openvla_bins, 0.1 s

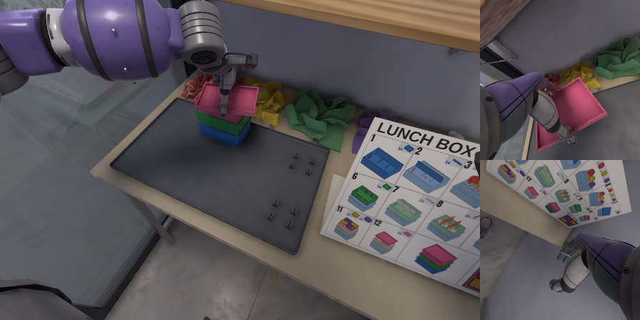R 327 175 227, -9 100 -4, 68 9 73, 46, tips 15 16 124, 21 78 125, 4 78 125, -12 79 122. L -30 -160 569, 0 59 81, -16 80 -58, 66, tips 15 8 124, 16 -102 125, 6 -45 62, -10 -43 56. Base. Head 24 54. Camera 568, 0 -59 -81

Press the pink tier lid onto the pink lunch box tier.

128 128 128 128 128 128 122 128 128 128 128 128 128 128 128 128 128 128 128 124 119 134 128 137 139 135 128 128 128 128 128 128 128 128 128 128 128 128 128 128 128 128 128
